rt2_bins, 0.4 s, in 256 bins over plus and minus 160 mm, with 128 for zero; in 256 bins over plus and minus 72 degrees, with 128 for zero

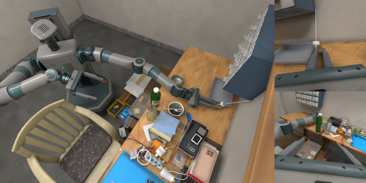R 499 310 184, 31 85 -42, 94 -34 0, 128. L 704 1016 25, 50 83 -25, 86 -51 0, 19. Camera 998 509 884, -51 4 -86, 20 98 -7

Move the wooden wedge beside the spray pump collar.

0 128 128 128 128 128 128 1 122 123 128 128 128 128 255
